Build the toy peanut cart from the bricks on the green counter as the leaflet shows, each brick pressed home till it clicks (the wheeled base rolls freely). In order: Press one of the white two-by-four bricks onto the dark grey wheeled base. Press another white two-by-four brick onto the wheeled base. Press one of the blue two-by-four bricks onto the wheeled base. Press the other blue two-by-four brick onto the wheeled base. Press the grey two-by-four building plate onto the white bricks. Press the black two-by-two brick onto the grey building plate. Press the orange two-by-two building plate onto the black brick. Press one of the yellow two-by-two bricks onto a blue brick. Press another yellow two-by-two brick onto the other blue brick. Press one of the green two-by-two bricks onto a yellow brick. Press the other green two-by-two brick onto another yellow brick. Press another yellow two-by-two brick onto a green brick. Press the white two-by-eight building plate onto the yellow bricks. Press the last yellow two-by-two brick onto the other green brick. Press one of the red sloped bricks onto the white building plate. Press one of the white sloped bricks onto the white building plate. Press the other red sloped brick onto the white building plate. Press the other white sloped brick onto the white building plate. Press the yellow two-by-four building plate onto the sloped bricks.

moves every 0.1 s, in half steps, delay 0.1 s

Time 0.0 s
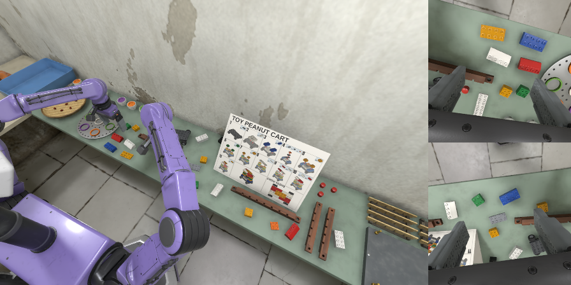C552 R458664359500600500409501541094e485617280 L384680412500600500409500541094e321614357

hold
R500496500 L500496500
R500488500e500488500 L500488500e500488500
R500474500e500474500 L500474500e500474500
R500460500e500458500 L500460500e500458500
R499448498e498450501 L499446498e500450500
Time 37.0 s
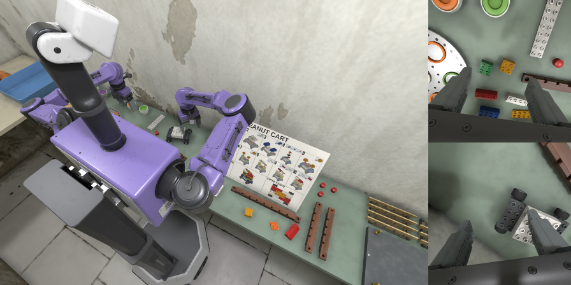C552 R471702427500600500407500463078e521613369 L385688454500600500587500451078e319647403

R563502488500564500500
R544500492500538500500
R524500497500518500500
hold
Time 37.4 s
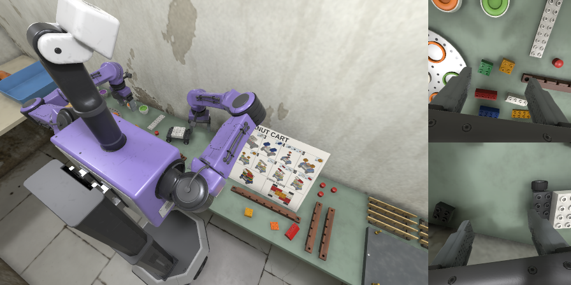C552 R483702425500600500400500506078e527609365 L385688454500600500587500451078e319647403

hold
hold
hold
B495500499
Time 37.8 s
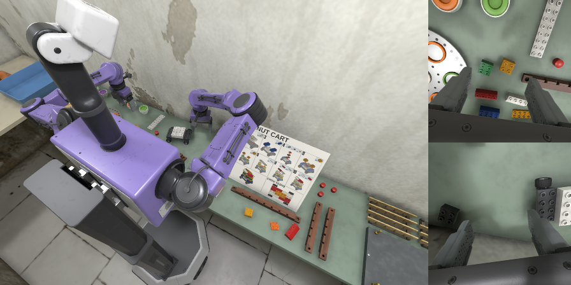C552 R484702425500600500400500509078e527608364 L385688454500600500587500451078e319647403

B484500498
B470500497
B458500495
L495494491 B448500493
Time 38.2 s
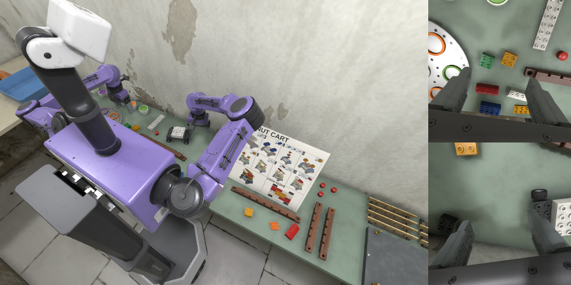C552 R480703418500600499400500509078e524608359 L381689448500600499587500450078e316647398

B441501491
B437501491
R500500500 B436501493
L500500500 B438500495
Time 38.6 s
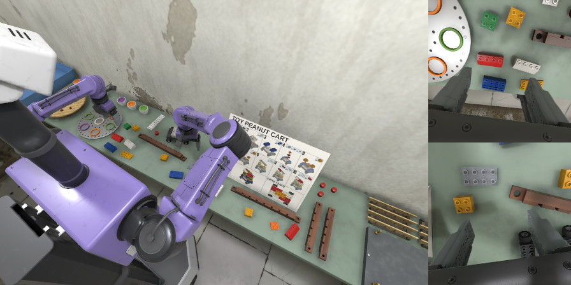C552 R469703394500600500401500511078e512608336 L370688427500600500586500448078e305647380

B443501494
B451501494
B461500496
B474500500
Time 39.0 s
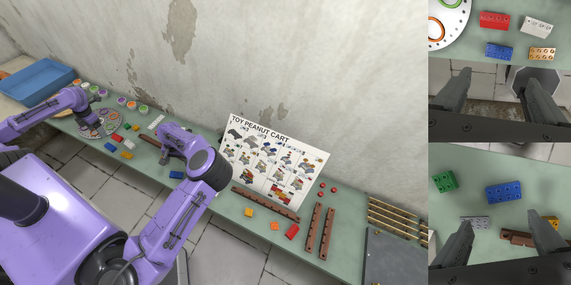C552 R457702373500600500401500513078e499608313 L359688407501600500585500447078e293647362

B487500499
hold
hold
hold
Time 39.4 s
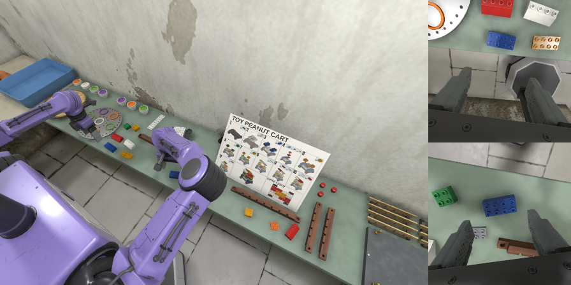C552 R455702370500600500401500513078e495608307 L357688404500600500584500446078e289647356

hold
hold
L506522511
L512544525
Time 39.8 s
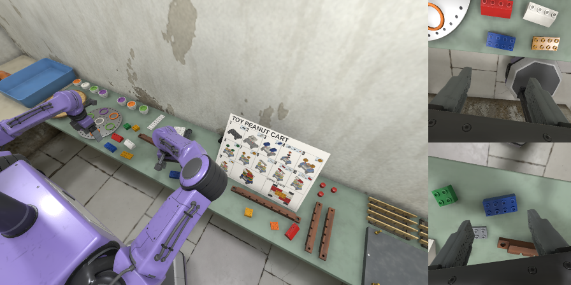C552 R455702370500600500401500513078e495608307 L357688404500600500584500446078e289647356

L517562532
R500504500 L514566529
R497520497 L509570522502502499500
R494540496500498500500 L507572517
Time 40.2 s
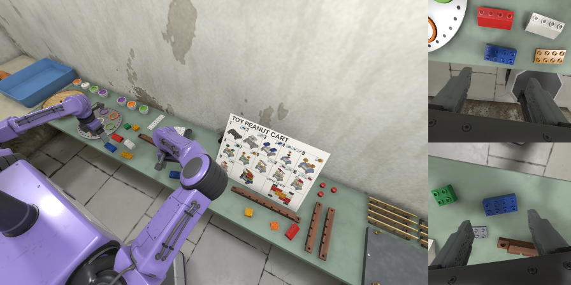C552 R455703370500600500401500513078e495608307 L360699409500600499584500446078e291643360

R497554497 L506574511e507484517
R497558499 L504572507e512468524
R500556500 L503566503e515452529
R500552500 L502556499e520436536
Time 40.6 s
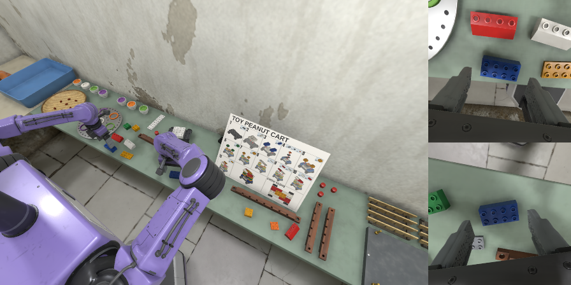C552 R454712369500600500401500512078e494612309 L361712411500600500584500446078e293639364

R502546499 L500548500e522438535
R500538500 L500538500e524450530
R500524500 L500524500e516470518
R500512500 L502512499e509488510
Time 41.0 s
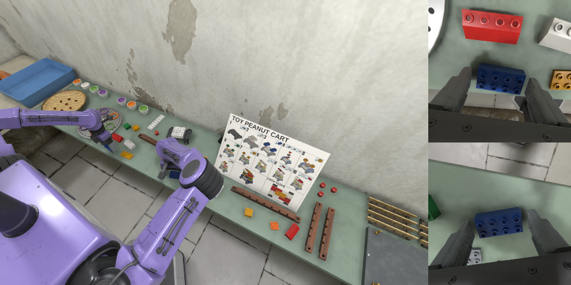C552 R454720369500600500401500512078e493618311 L360720411500600500584500446078e297627370

hold
hold
L500498500
hold
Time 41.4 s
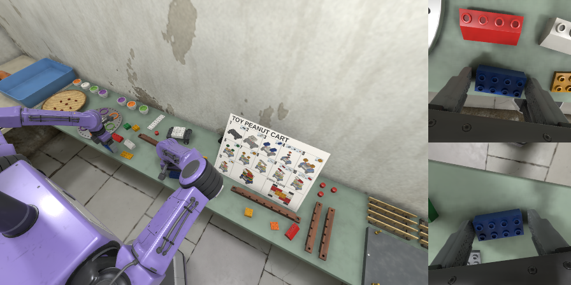C552 R454721369500600500401500512078e493619311 L361721411500600500584500446078e298626372

hold
R500500500500500500460 L500500500500500500460
R500500500500500500460 L500500500500500500460
R500500500500500500460 L500500500500500500460
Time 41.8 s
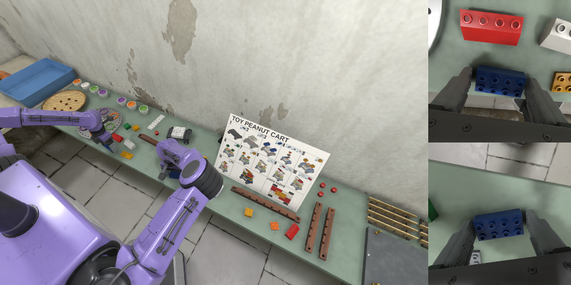C552 R454721370500600500401500512063e493619311 L361721411500600500584500446063e298626371

R500500500500500500490 L500500500500500500490
R500496500500500500490 L500496500500500500490
R499478498500500500490 L500482500500500500490
R499450498 L501462497500498500500e474548471
R499408498e512448479 L501430497500490500500e467574456
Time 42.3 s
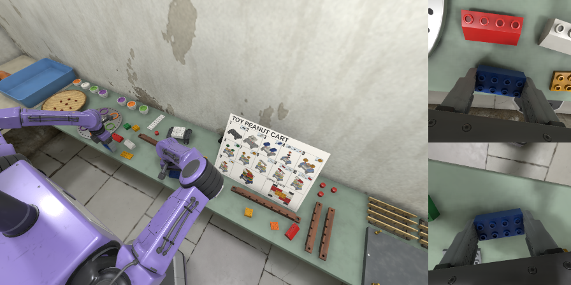C552 R454719370500600500401500512063e493618311 L361719411500600500584500446063e297627371

R499378498e514434470 L499404498500476500500e473572456
R499384498e512438471 L496400499501448502500e481546468
R500410500e505452477 L498410501501426502500e493518485
R500450500e503474489 L500432500499428503500e496500499
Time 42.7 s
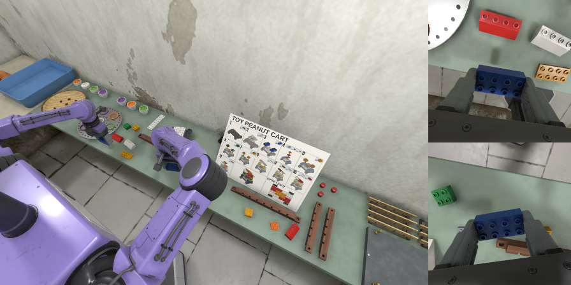C552 R454700369500600501401500512063e495607307 L361704411501600501593499464063e292639363

L500450500498446501500e500498500
L498472501498472501500e501494502
L500488500500488500500
hold
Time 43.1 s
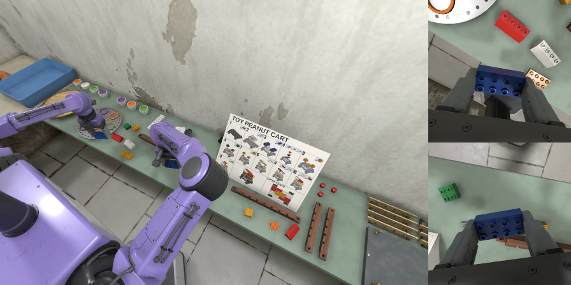C552 R454696369500600500401500513063e495604305 L360696411500600500600500493063e292639362

hold
L500498500
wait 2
L500500500 B501500501
B506500509
